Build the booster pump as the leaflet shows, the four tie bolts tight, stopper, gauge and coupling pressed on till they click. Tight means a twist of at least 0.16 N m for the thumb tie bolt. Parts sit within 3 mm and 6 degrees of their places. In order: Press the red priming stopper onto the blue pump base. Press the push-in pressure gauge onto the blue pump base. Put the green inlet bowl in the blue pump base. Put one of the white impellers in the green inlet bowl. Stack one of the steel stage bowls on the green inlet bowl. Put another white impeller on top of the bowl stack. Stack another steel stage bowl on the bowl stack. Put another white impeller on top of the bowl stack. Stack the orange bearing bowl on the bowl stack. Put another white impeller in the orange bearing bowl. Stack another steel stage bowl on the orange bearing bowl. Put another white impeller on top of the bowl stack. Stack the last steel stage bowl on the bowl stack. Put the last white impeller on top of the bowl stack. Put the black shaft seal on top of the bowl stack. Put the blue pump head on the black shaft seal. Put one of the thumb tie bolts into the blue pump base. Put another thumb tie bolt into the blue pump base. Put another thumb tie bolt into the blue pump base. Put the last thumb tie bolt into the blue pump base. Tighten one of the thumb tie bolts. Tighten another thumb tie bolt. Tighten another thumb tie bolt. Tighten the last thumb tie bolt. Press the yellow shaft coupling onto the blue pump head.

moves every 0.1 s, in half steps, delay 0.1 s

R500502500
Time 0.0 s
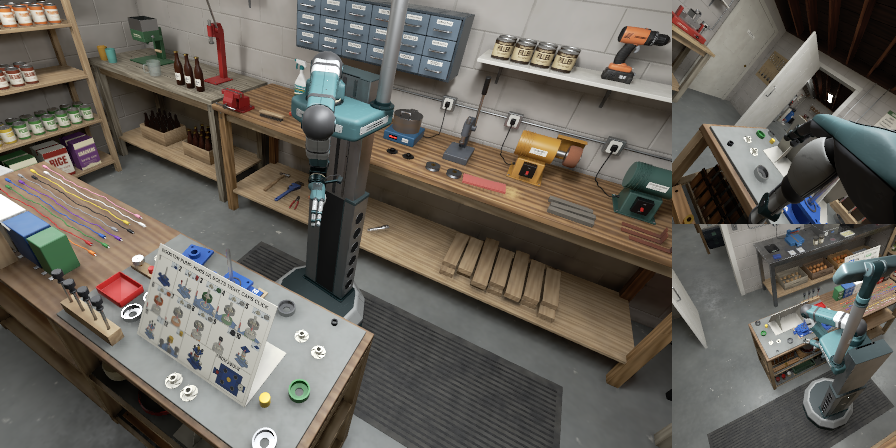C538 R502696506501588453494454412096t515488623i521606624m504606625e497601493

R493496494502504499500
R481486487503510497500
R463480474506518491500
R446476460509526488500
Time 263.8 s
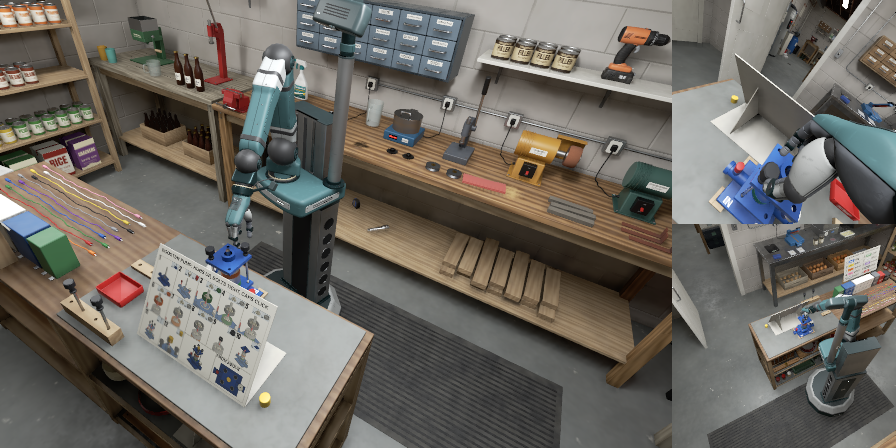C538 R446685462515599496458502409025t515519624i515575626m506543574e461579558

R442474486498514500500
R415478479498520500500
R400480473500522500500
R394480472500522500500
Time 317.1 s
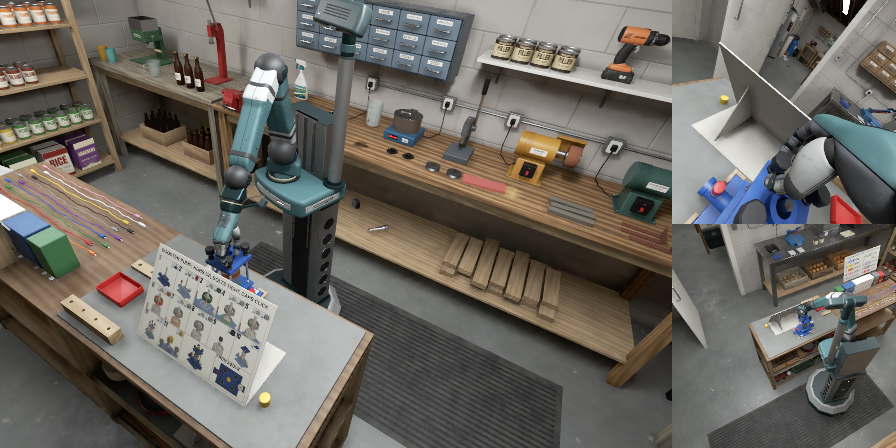C538 R438692449511599494459499409021t516525624i516578626m506543574e457582544

R473502450i500487498
R497504446502498500500i500494499
R522504470502494500500i500500501
R532500477500492500500i500503501
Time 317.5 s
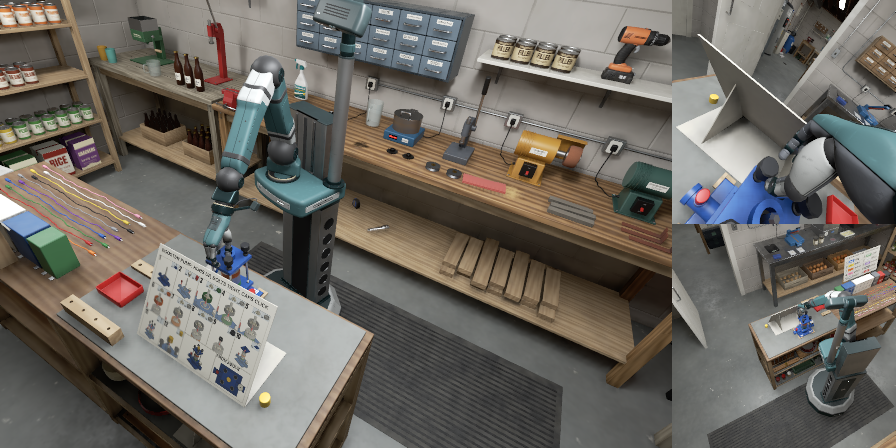C538 R434692444511599495457500410020t512520624i515567624m506543574e455584539

R530502470498492500500t506506500
R528504505t507509500
R525502549498498500500t504511499
R518500552t501504499
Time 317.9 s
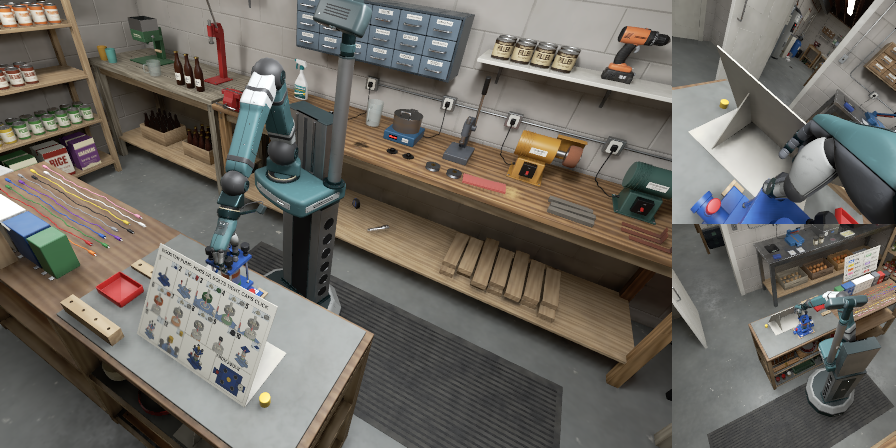C538 R440692441512599496462500407020t516522625i515570626m506543574e456584538

R509500523t499500500
Rt498498500
Ri500496499
R500502502
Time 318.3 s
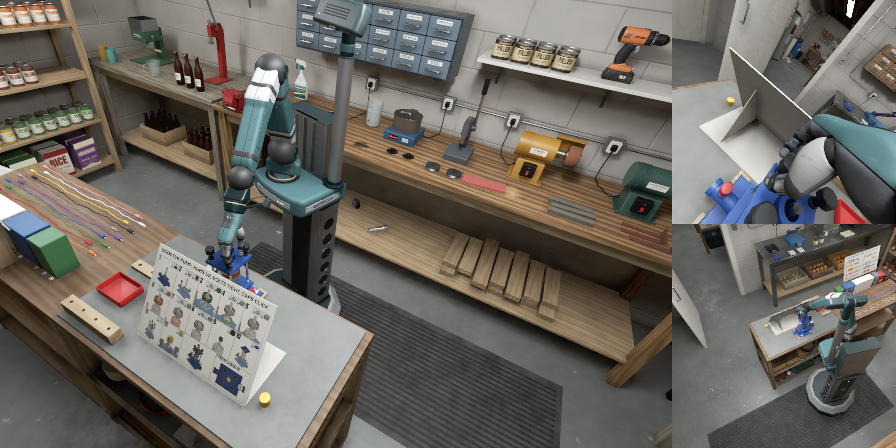C538 R443692448512599495462500407018t516525624i515572626m506543574e458582543

Ri500496499
R489504501
R474502506500506500500
R465502518500508500500i499496500
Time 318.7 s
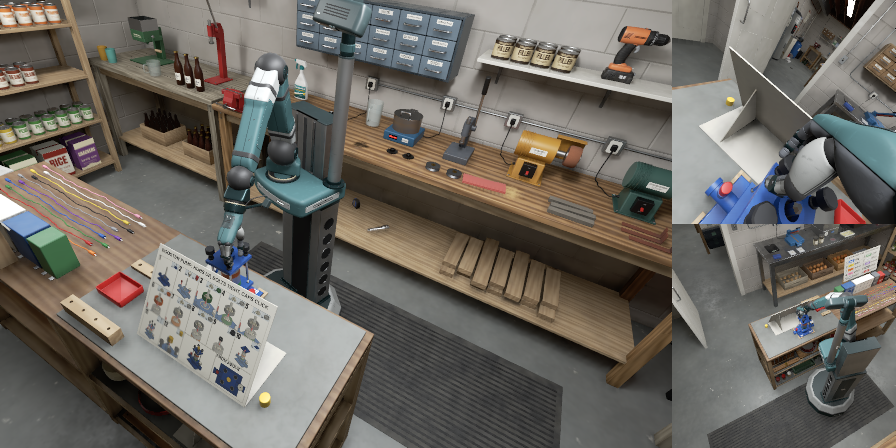C538 R442692448512599495462500407018t515524624i516571625m506543574e458582542

R462502536500510500500
R464504520502508500500i499490499
R468504471i500485498
R485504443i501489498
